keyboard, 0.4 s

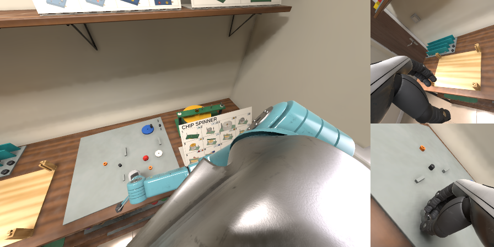R -238 677 201, -1 100 0, -54 0 84, 15, tips 15 31 125, 24 61 125, 6 60 126. L -558 240 -122, 0 100 0, 89 0 -45, 60, tips 15 -9 125, 23 -84 126, 7 -85 126. Base. Head -49 48. Camera 703, 0 74 67, 100 0 0

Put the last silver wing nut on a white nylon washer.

R> x15 thumb 1 6 -2 index -1 -2 -1 middle 0 -3 -1
